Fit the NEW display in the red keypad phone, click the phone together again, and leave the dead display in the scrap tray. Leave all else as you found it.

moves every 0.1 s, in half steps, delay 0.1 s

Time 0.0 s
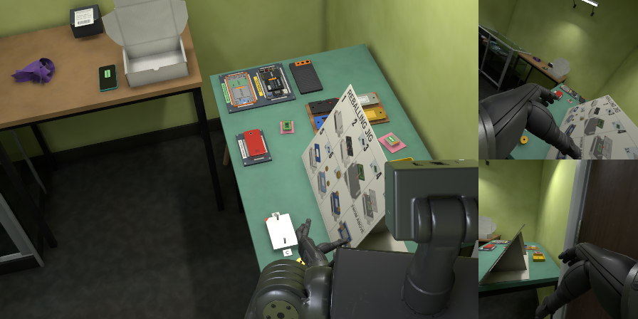C547 R593808421460569560543457579081t513490603i518589604m503590605r489590602l476588586e612771305 L519794463555530578581502442081t513510603i518411604m503411605r489410602l476412586e468789357

hold
B500501499
B499504497
B499509493
B498514489
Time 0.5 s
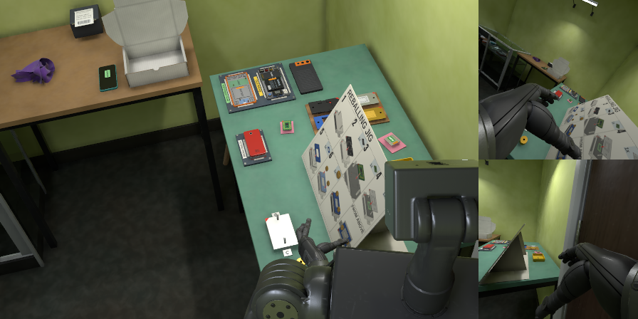C547 R593808421460569560544457579081t513490603i518589604m503590605r489590602l476588586e611771305 L519794463555531578581503442081t513510603i518411604m503411605r489410602l476412586e467789357

B497518486
B496522483
B496526479
B496530476
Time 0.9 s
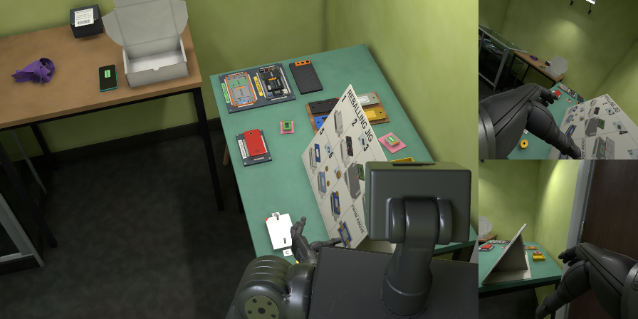C547 R587808418463569562548457577081t513490603i518589604m503590605r489590602l476588586e601771302 L515794464559531575578503438081t513510603i518411604m503411605r489410602l476412586e460789361

B496534473
B495537470
B494541466
B494545464
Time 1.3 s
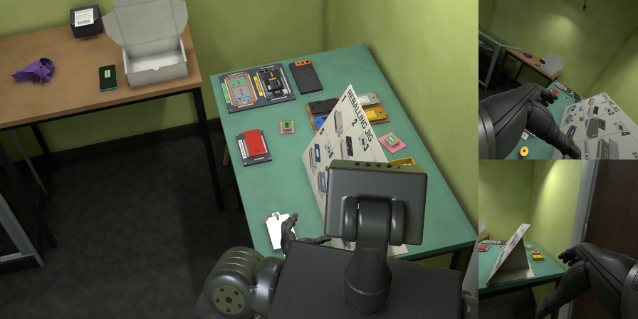C547 R575808415469569565555457572081t513490603i518589604m503590605r489590602l476588586e576771297 L509794467566531569572503430081t513510603i518411604m503411605r489410602l476412586e441789371

B494549461
B493552459
B493554456
B493557454
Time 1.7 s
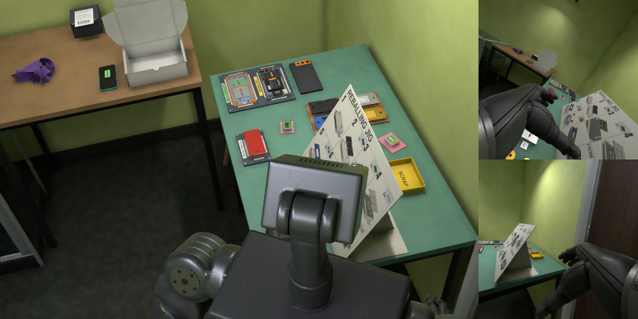C547 R560808411478569569564457564081t513490603i518589604m503590605r489590602l476588586e545771295 L500794472574530560562502422081t513510603i518411604m503411605r489410602l476412586e422789385

B493560452
B492563450
B492565448
B492566447
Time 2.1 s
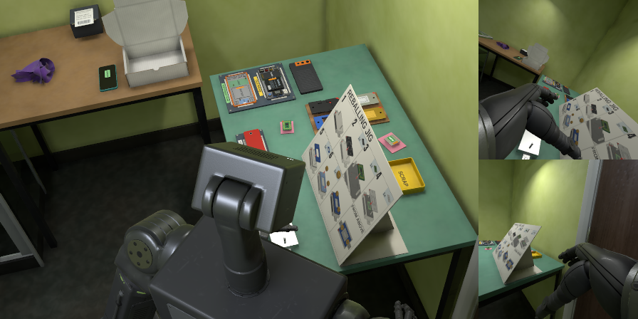C547 R541808410489569571573457553081t513490603i518589604m503590605r489590602l476588586e509771298 L491794479582530548549503413081t513510603i518411604m503411605r489410602l476412586e400789406

B492568446
B492569445
B493570443
B493571443
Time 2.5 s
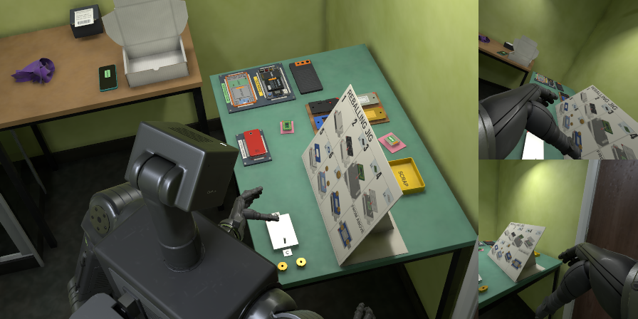C547 R522808412500569572580457542081t513490603i518589604m503590605r489590602l476588586e479771304 L484794488589530535536503407081t513510603i518411604m503411605r489410602l476412586e385789425

B492572443
B491573442
B492573442
B492572442
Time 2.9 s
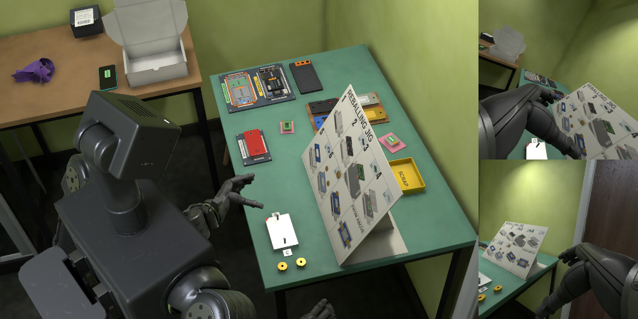C547 R501808418512569571586457527081t513490603i518589604m503590605r489590602l476588586e440771319 L477794499593530519519503402081t513510603i518411604m503411605r489410602l476412586e369789455

B492571443
B492571443
B492570444
B492569445
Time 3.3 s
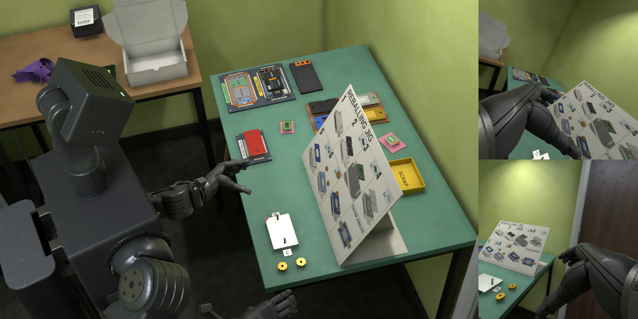C547 R482808427525569568590457511081t513490603i518589604m503590605r489590602l476588586e403771341 L472794512595530502501502400081t513510603i518411604m503411605r489410602l476412586e358789487

B492567446
B492565448
B492563450
B493561451
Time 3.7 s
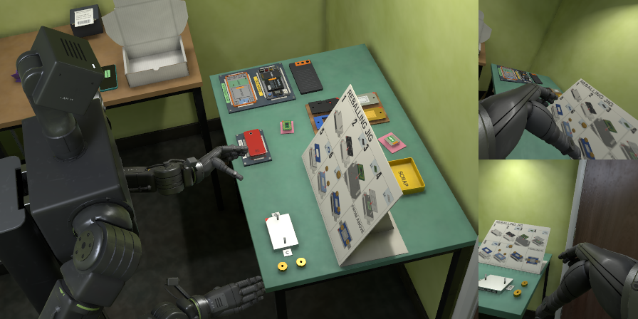C547 R465808439535569563590457497081t513490603i518589604m503590605r489590602l476588586e373771367 L469794524594530486485502401081t513510603i518411604m503411605r489410602l476412586e352789519

B493559453
B493556455
B493553457
B494550460
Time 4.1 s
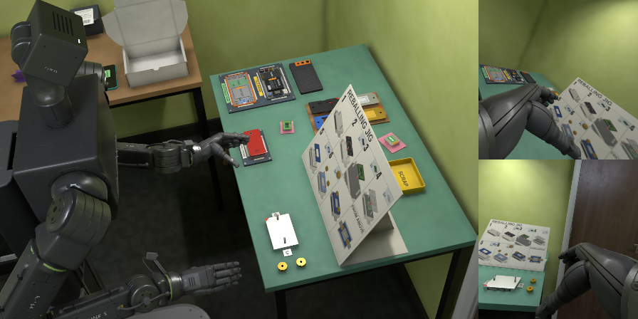C547 R451808453545569556589457482081t513490603i518589604m503590605r489590602l476588586e346771400 L469794536591530471469502405081t513510603i518411604m503411605r489410602l476412586e353789553

B494547463
B494543466
B495539468
B495535471
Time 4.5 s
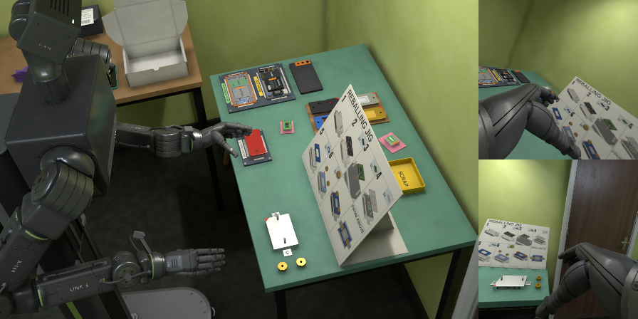C547 R443808463551570551586457473081t513490603i518589604m503590605r489590602l476588586e333771422 L470794544587530462459502409081t513510603i518411604m503411605r489410602l476412586e356789573

B495532475
B496528478
B497524481
B497519484
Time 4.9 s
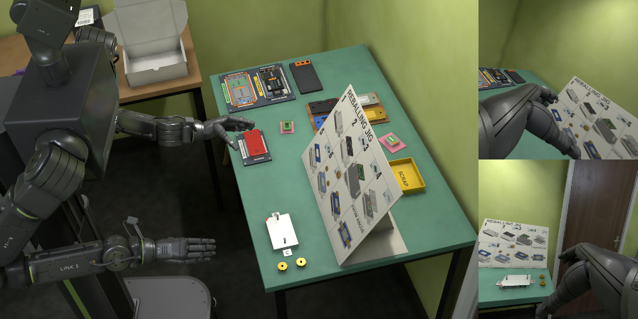C547 R439808470554569548584457467081t513490603i518589604m503590605r489590602l476588586e327771434 L470794549585530456453502412081t513510603i518411604m503411605r489410602l476412586e359789584

B497515488
B498511491
B499507495
hold
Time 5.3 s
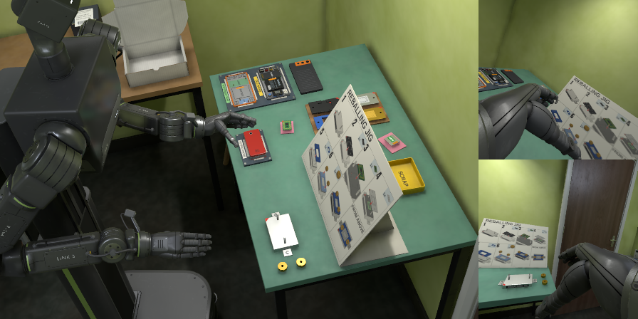C547 R436808474556570546583457464081t513490603i518589604m503590605r489590602l476588586e323771444 L471794552583530453450502413081t513510603i518411604m503411605r489410602l476412586e361789592

hold
hold
hold
hold
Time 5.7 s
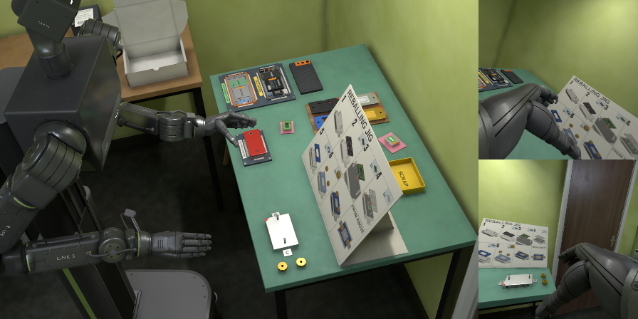C547 R437808473556569546583457464081t513490603i518589604m503590605r489590602l476588586e323771444 L471794551583531453450502413081t513510603i518411604m503411605r489410602l476412586e361789592

hold
hold
R500512500e500512500 L500512500e500512500
R500528500e500528500 L500528500e500528500
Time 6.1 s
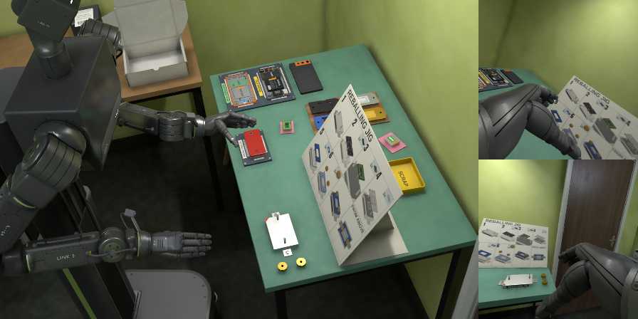C547 R437808474556569546583457464081t513490603i518589604m503590605r489590602l476588586e323771444 L471794551583530453450502413081t513510603i518411604m503411605r489410602l476412586e361789592

R500548500e501544502 L500548500e499544498
R500560500e501554504 L500560500e498552497
R500566500e501558504 L500566500e498554497
R500560500e501556502 L500560500e499554498
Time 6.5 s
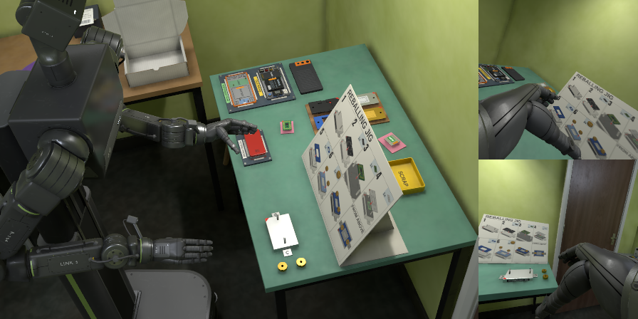C547 R437816474556569546583457464081t513490603i518589604m503590605r489590602l476588586e323777444 L471802551583531453450503413081t513510603i518411604m503411605r489410602l476412586e361795592

R500552500e500554500 L500554500e500554500
R500540500e499550496 L500540500e502554503
R500524500e498534494 L500524500e502538503
hold
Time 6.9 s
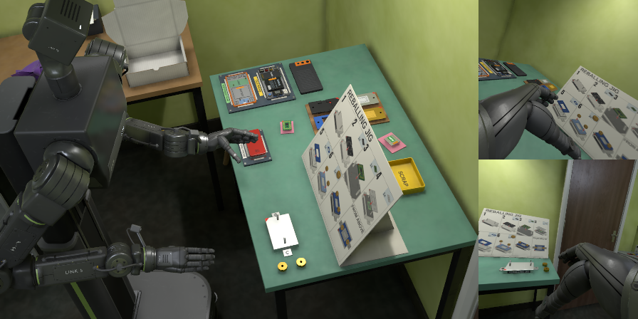C547 R437825474556569546583457464081t513490603i518589604m503590605r489590602l476588586e323787444 L471811551583530453450502413081t513510603i518411604m503411605r489410602l476412586e361806592

hold
hold
L501502504501500502500
L503504520508506507500
L503506540517512512500
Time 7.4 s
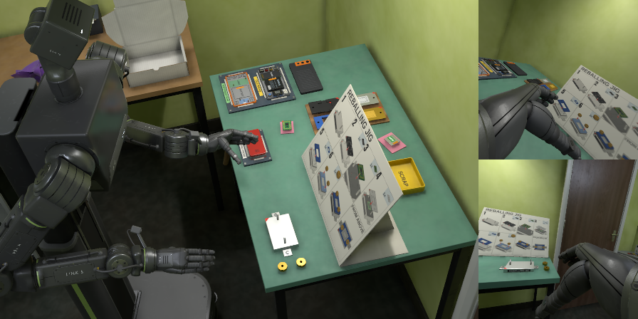C547 R436825474556569546583457464081t513490603i518589604m503590605r489590602l476588586e323788444 L471811552583531453450503413081t513510603i518411604m503411605r489410602l476412586e361806593

L506508564529520521500
L507508578539526531500e548434642
L508508590548532536500e566406661
L509510594550536539500e576382661
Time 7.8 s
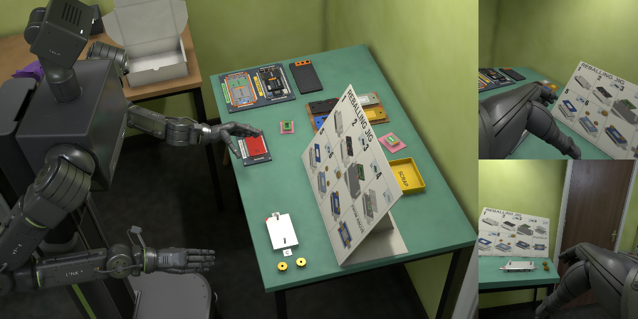C547 R436825474556569546583457464081t513490603i518589604m503590605r489590602l476588586e323788444 L472813562572549451440509421081t513510603i518411604m503411605r489410602l476412586e368797614

L510512595553536540500e580362647
L509514594553536540500e583348625
L511514593554536541500e586340603
L509518591554536541500e585340578
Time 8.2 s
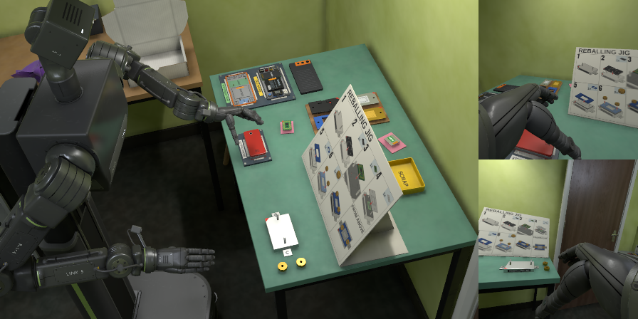C547 R437825474556569546583457464081t513490603i518589604m503590605r489590602l476588586e323788444 L472816576552573456424515437081t513510603i518411604m503410605r489410602l476412586e377780632

L511522590554534541500
L511526590553534540500
L509532584552534541500
L507538575549534538500
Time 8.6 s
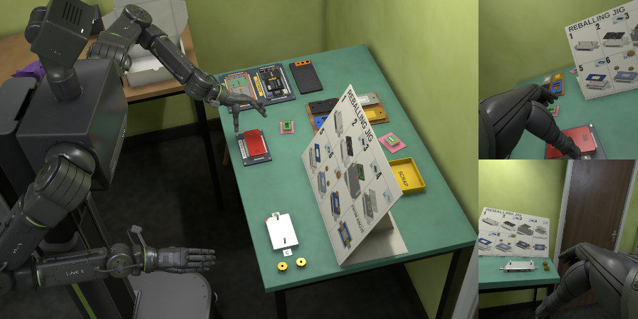C547 R437825474556569546583457464081t513490603i518589604m503590605r489590602l476588586e323788444 L473821591525593474410512458081t513510603i518411604m503410605r489410602l476412586e390757642

L505542556543528533500
L502544536532522526500
L501542517519514515500
L499538506
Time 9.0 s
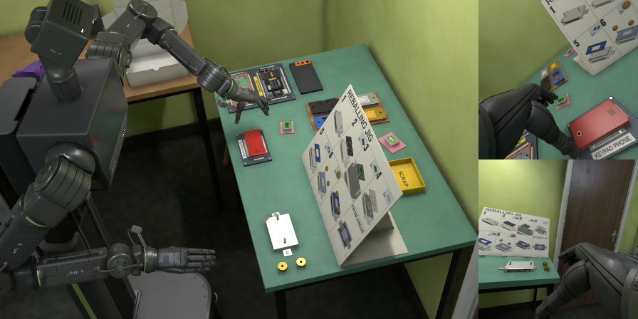C547 R437825474555570546583457464081t513490603i518589604m503590605r489590602l476588586e323788444 L474828603503600496403502476081t513510603i518411604m503410605r489410602l476412586e394756642

L499526498
hold
hold
hold
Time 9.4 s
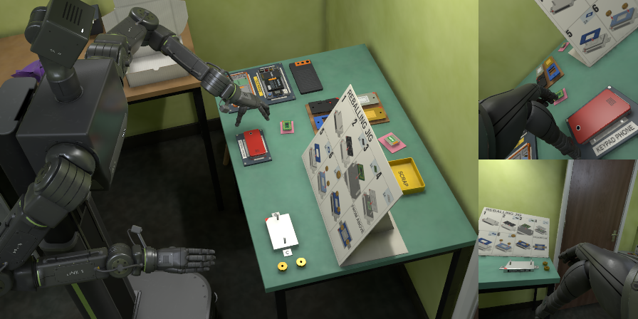C547 R437825474555570546583457464081t513490603i518589604m503590605r489590602l476588586e323788444 L474833604500600500402500479081t513510603i518411604m503410605r489410602l476412586e394761641

hold
hold
hold
L499498498
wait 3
Li501500500r500507501l500501501
Lm501500500r500532497l501517506
Li502500500m502500500r501553476l505544499
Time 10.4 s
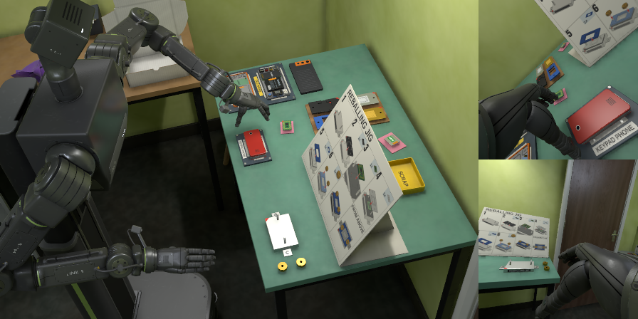C547 R437825474555570546583457464081t513490603i518589604m503590605r489590602l476588586e323788444 L474833604500600500402500479081t513510603i518411604m503410605r489415603l476414587e394761641

Lr502545460l506552476
Lr501521460l504533460
Ll501510469
Lr500500494l500499485
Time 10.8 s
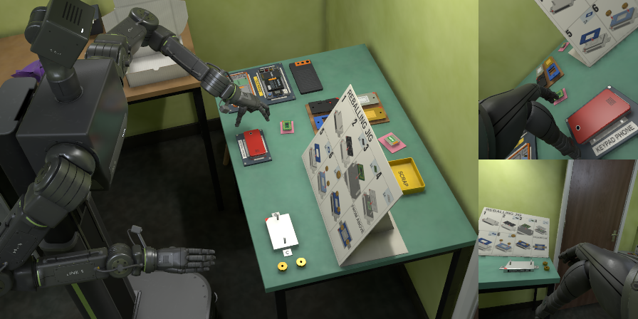C547 R437825474555570546583457464081t513490603i518589604m503590605r489590602l476588586e323788444 L474833604500600500402500479081t513511603i520411604m505410605r491466559l482468555e394761641

Lr500500498
L497506490t500495501i500508501m500506500r500500498
L493522475500504500500t500489501i500514501m500511500
L493536468503506500500t500489501i500513500m500512500
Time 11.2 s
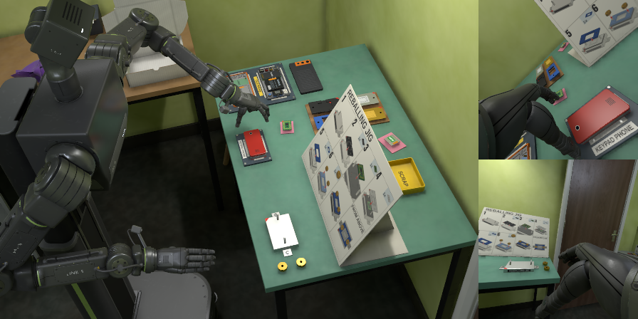C547 R437825474555570546583457464081t513490603i518589604m503590605r489590602l476588586e323788444 L474834603500600500402500479080t513507604i520417605m505414605r491467557l482467551e394761641

L495542476t500488500i500504500m500511500
L497542487t500495500i500504500m500505500
L498538494t500496500m500504500
L499534498t500492500i500506500m500504500r500500499l500500499
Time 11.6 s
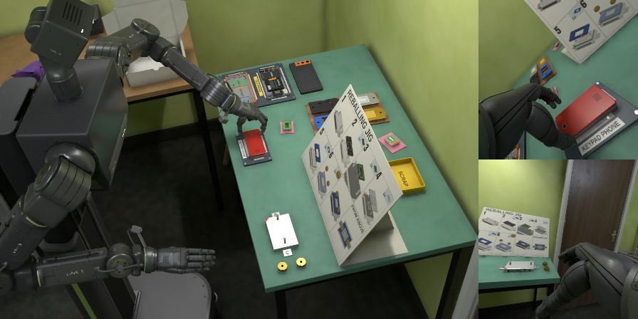C547 R437825474555570546583457464081t513490603i518589604m503590605r489590602l476588586e323788444 L473841600500600501402500481056t513495605i520427605m505426605r491467556l482467551e393770637

L499530498t500498500i500501500m500502500
L499526498
L499522498l501500500
L500518500t500501500
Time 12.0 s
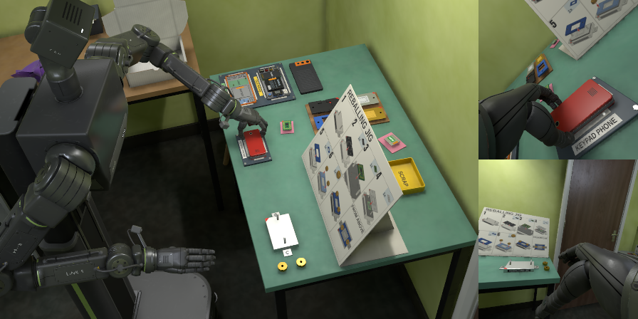C547 R437825474555570546583457464081t513490603i518589604m503590605r489590602l476588586e323788444 L473846600500600501402500481052t513493605i520428605m505428605r491467555l482467550e393773636

L500512500
L499506498
L499502498
Lm500499500
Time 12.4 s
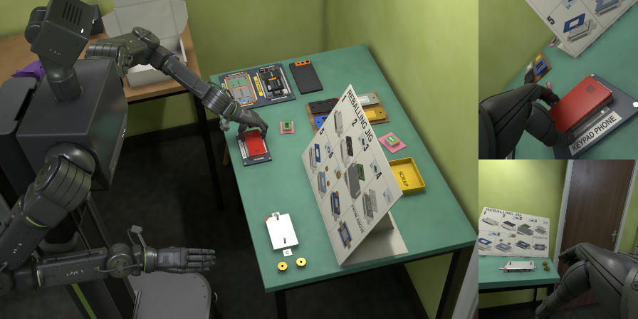C547 R437825474555570546583457464081t513490603i518589604m503590605r489590602l476588586e323788444 L473847600500600501402500481052t513493605i520428605m505428605r491467555l482467550e393774635

hold
Lt500495500i500506500m500506500
Lt500489500i500511500m500511500
Lt500488500i500502500m500512500
L499502498498500501500t500491499i500503499m500503499
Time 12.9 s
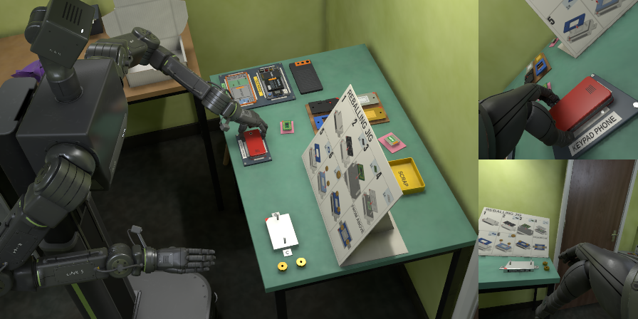C547 R437825474555570546583457464081t513490603i518589604m503590605r489590602l476588586e323788444 L473847600500600501402501481048t513491605i520431606m505431606r491467555l482467550e393774635

Lt502472494i499512498m500511497r500499498l500500498
Lt504457485i498521496m500519494r500500497
Lt505454482i498524495m499522493
Lt505454481i498526494m499525492r500500498l501500498
Li498527494r500500498
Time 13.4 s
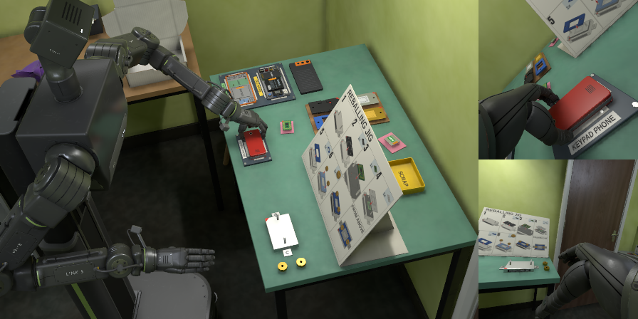C547 R436825474556569546583457464081t513490603i518589604m503590605r489590602l476588586e323788444 L473848600500600500402500481045t513489605i520431605m505431605r491467553l482467548e393774635

Lr500500498l501500498
Li498526494r500500498l500500498
hold
Lt505454480r500499498l500500498
L500500500
L499498498
L500496497r500499499l500499499
L500494497
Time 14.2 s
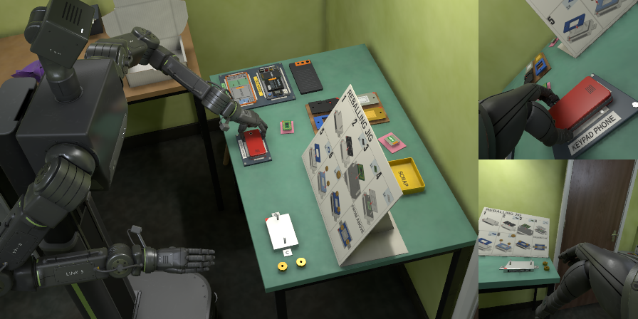C547 R437825474556570546583457464081t513490603i518589604m503590605r489590602l476588586e323788444 L473848600500600500402500481045t513489605i520431605m505431605r492466549l482467544e393774635

L500490497
L500486497
L500482497r500499499l500499500
L499478498
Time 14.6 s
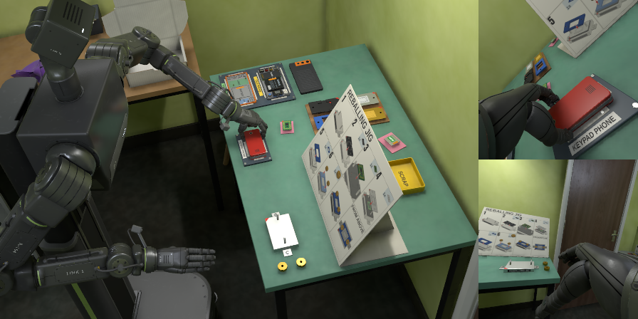C547 R437825474555570546583457464081t513490603i518589604m503590605r489590602l476588586e323788444 L473846600500600500402500481045t512489604i520431605m505431605r492465548l482466543e393773635

L499484498
L499486498
L500486500
L499484498
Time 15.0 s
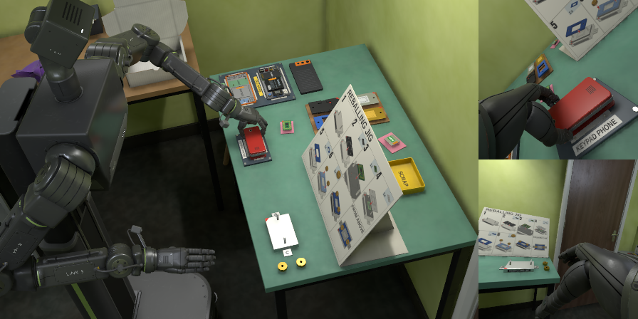C547 R437825474555570546583457464081t513490603i518589604m503590605r489590602l476588586e323788444 L473844599500600500402500481045t512489604i520431605m505431605r492464547l482465543e393772636

hold
hold
hold
hold
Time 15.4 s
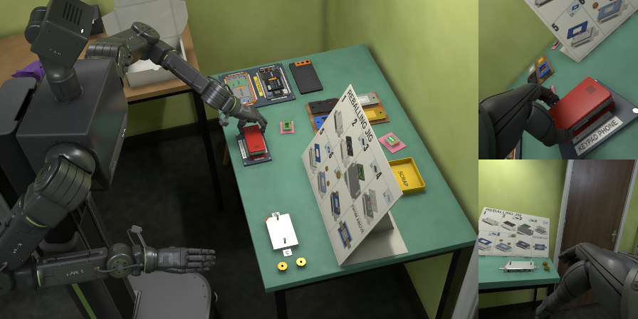C547 R437825474555570546583457464081t513490603i518589604m503590605r489590602l476588586e323788444 L473842599500600500402500481045t512489604i520431605m505431605r492464547l482465543e393771637

L503482480t505456483i498524495m500523493
L508466458t505462487i498521496m500520495
L514464426499500498500t504466490i498518497m500517496
L519474400t503469492i498517498m500516496
L521488383t502471493i499516498m500515497
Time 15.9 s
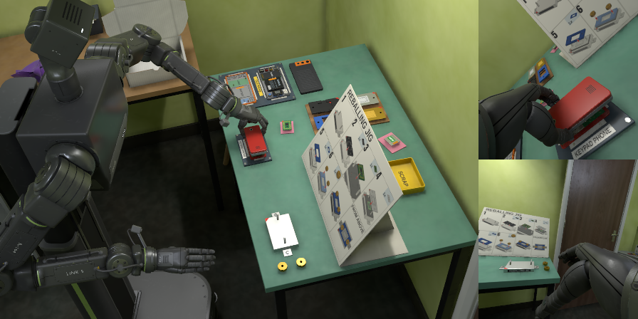C547 R437825474555570546583457464081t513490603i518589604m503590605r489590602l476588586e323788444 L474839594500600500402500481046t513489605i520431605m505431605r492464547l482465543e394773635

L523502376497500500500t502473494i499516498m500514497
L523516376t502474494i499515498e545586417
L522530385i499514498m499513497
L517544407499500498500t502475495
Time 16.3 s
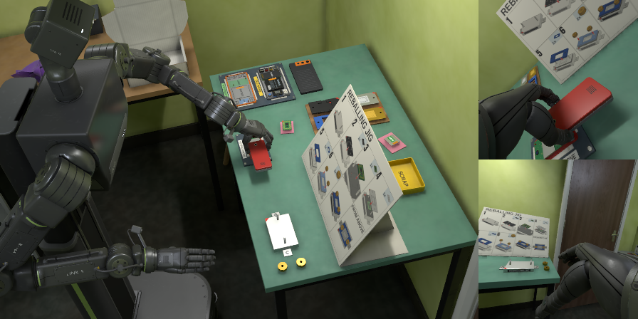C547 R437825474555570546583457464081t513490603i518589604m503590605r489590602l476588586e323788444 L478838575500600499402500481046t513490605i520431605m506431605r492464547l482465543e400788624

L512554433
L505550461
L501540482t501476495i499513498m500512497
L499526496m500512498
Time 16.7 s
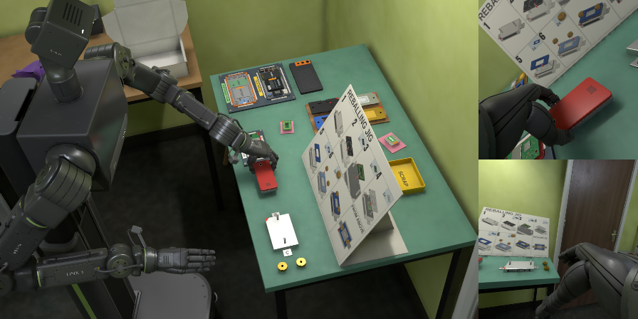C547 R437825474555570546583457464081t513490603i518589604m503590605r489590602l476588586e323788444 L481847562500600499402500481046t513490605i520431605m505431605r492464547l482465543e404798612

L499516498
L498510501
hold
hold
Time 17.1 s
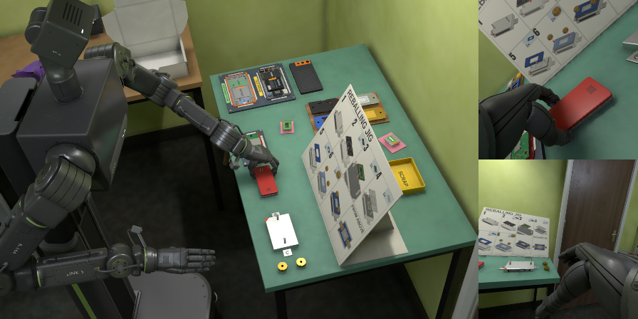C547 R437825474555570546583457464081t513490603i518589604m503590605r489590602l476588586e323788444 L481850561501600499402501481046t513490604i520431605m505431605r492464547l482465543e404798611

hold
R500500500 Lt501488499i499506500m500506499
Lt501500500i500500501m500501500
Lt500501500i500499500m500499500
Lt500501500i500498500m500498501
